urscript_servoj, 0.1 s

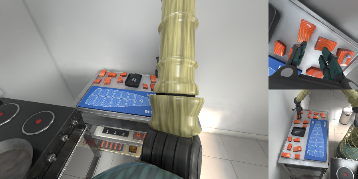R joints 158 38 -64 98 8 -39 -22, 320 -899 86, 1 0 -100, -81 -59 -1, 50. Torso joints 628. Base. Head -59 40. Camera 94 -87 625, 39 -65 -65, -86 -51 0
servoj([2.7661, 0.6622, -1.1171, 1.7125, 0.1368, -0.6790, -0.3776])
rq_move(141)
set_torso([0.628])
set_base([0.000, 0.000, 0.0000])
set_head([-1.0320, 0.7050])

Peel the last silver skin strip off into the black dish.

servoj([2.7468, 0.6844, -1.2176, 1.6674, 0.2428, -0.7179, -0.6090])
set_torso([0.627])
set_base([0.000, 0.000, -0.0005])
